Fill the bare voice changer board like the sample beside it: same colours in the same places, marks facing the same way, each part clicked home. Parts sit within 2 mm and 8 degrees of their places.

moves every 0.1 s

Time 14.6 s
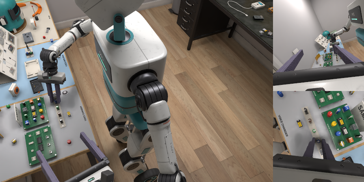C552 R392756430496594466401500511027e423702522 L444662325435507576574532560128e533706309

R500500500500500500473
hold
hold
hold
hold
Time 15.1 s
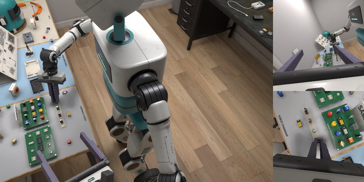C552 R392756430496594466401500511011e423702522 L444662325435507576574532560128e533706309

hold
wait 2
R500488499
R500476496
R501473482e487506479
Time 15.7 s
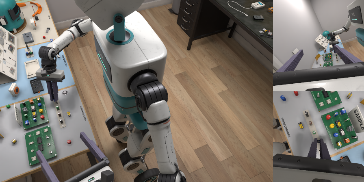C552 R392749428496594466401500511011e422701521 L444662325435507576574532560128e533706309

R502477465
R501485455
R501493450
R501498449
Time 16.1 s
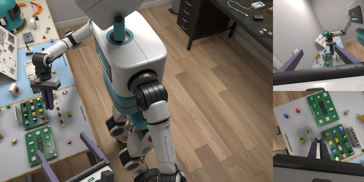C552 R393744408497594466401501511011e413707501 L444662325435507576574532560128e533706309

R502500449
R502500448
R502500448
R501500449e498500451
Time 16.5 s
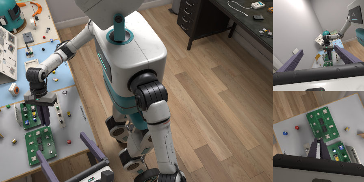C552 R393744385497594467401501511011e408708479 L444662325435507576574532560128e533706309

R501500449e501497452
R502500449499500501500e502493454
R502501449e503490456
R501505454e506491460
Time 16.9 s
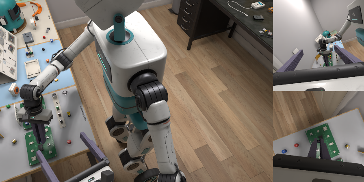C552 R394744362496594467401500511011e409705457 L444662325435507576574532560128e533706309

R500508461
R500514475
R500518489
R500513497
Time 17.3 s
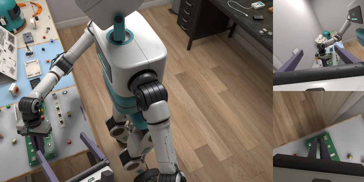C552 R394750353496594466401500511011e411703447 L444662325435507576574532560128e533706309

hold
hold
hold
R500502500
R500504500
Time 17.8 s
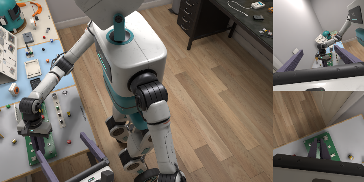C552 R394751353496594466401500511011e412704448 L444662325435507576574532560128e533706309

R500504500
hold
R500503501
R500505500
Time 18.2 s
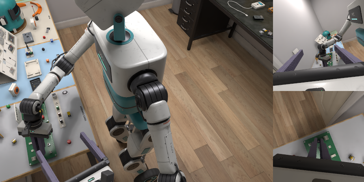C552 R394752353496594466401500511011e412704448 L444662325435507576574532560128e533706309

R500504500
hold
hold
R500506501
R500511501
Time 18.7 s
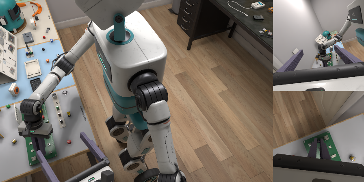C552 R394753353496594465401500511011e412705448 L444662325435507576574532560128e533706309

R501515502
R501519502
hold
hold
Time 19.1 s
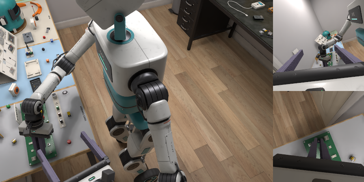C552 R394753353495593464401499511011e412705449 L444662325435507576574532560128e533706309

R500513502
R500507501
R500504501
R500502500
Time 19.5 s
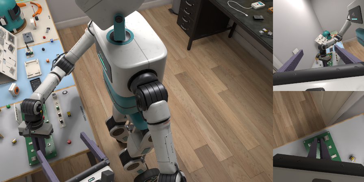C552 R394753353496593465401500511011e412705449 L444663325435507576574532560128e533706309

hold
hold
R500500500
R500498500
hold
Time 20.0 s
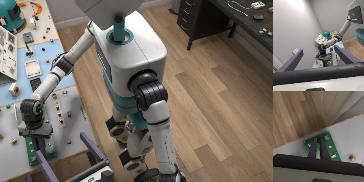C552 R394753353496594465401500511011e412705448 L444662325435507576574532560128e533706309

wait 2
R500498500501500500510
R500498500501500500509
R500498500500500500500
hold
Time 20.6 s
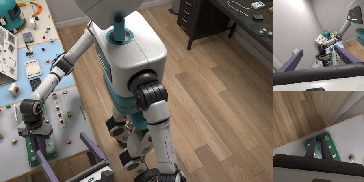C552 R394753353496594465401500511021e412704448 L444662325435507576574532560128e533706309

R501494504501499500509
R502483509501498500500
R506480521501495500500e494502516
R512489537501490500500e495509530
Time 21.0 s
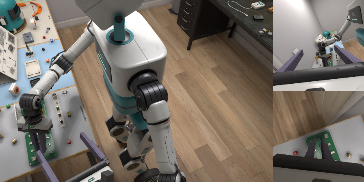C552 R395747357497594466400499507024e410704451 L444663324435507576574532560128e533706309

R516497547502487499500e495511540
R517500550502487499500
R517501550502487500500
R517501550502486500500
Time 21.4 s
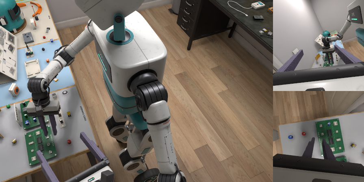C552 R402746378503595468401499488030e408708470 L444662325435507576574532560128e533706309

R517502550502486499500
R517502551503486499500
R516504548503487499500e505500540
R515507543502488499500
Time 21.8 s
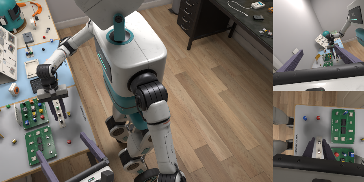C552 R410746400509595471405499468030e410708489 L444662325435507576574532560128e533706309

R512512534502491500500
R508515522501494500500
R504514511501496499500
R501507504
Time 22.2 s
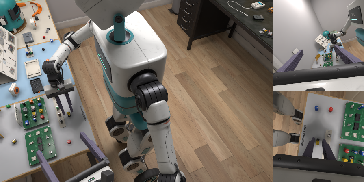C552 R414752410512596474409500458030e413708500 L444662325435507576574532560128e533706309

hold
hold
R500507500
R500513500
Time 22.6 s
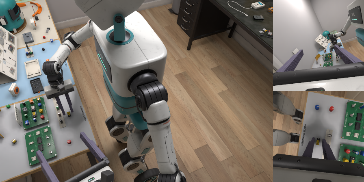C552 R414753411512596474409500458030e413708500 L444662325435507576574532560128e533706309

R500514500
R500511500
hold
R500501500
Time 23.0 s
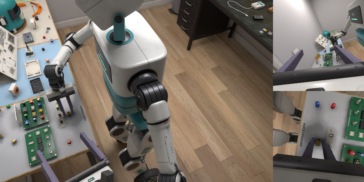C552 R414758411512596474409500458030e415709501 L444662325435507576574532560128e533706309

R500500500
R500500500500500501470
hold
R500500500500500500500
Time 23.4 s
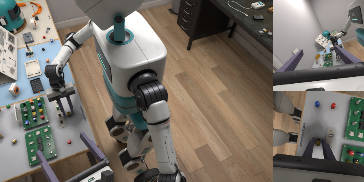C552 R414758411512596474409500458019e415709501 L444662325435507576574532560128e533706309

hold
hold
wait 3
R500489499
R498477496
